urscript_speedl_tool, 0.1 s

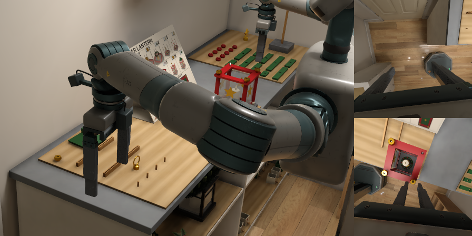R 400 822 2144, 0 100 0, 31 0 95, 32. L -96 676 1013, 0 100 0, 38 0 93, 128. Base. Camera 1068, 4 47 88, 100 -8 0

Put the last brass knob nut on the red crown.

speedl(in_tool([-0.013, 0.000, -0.005, 0.00, 0.00, 0.00]), a=5) # right
rq_move(192) # right
speedl(in_tool([-0.015, 0.000, -0.005, 0.00, 0.00, 0.00]), a=5) # left
rq_move(0) # left
set_base([0.040, 0.000, -0.01])
